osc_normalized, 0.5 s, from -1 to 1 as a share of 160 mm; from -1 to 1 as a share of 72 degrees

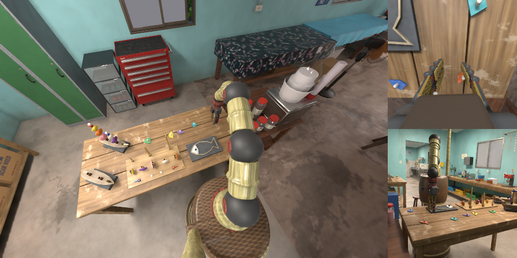R 712 -168 88, -1 1 -100, 98 18 -1, 48. Base. Camera 50 173 1026, 54 -13 -83, -23 -97 0

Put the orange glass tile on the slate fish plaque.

[0.290, -0.289, -0.159, 0.002, -0.002, -0.011, 0.27, 0.000, 0.000, 0.000]
